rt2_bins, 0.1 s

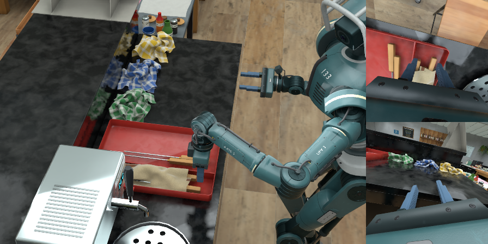R 393 -188 32, 100 1 -2, 2 -91 42, 47. L 487 368 77, 0 0 -100, -1 100 0, 48. Base. Camera 372 1545 1359, 11 -73 -67, -99 -16 1

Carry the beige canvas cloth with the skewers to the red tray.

0 128 128 128 128 128 128 146 128 128 128 128 128 128 143 128 128 128
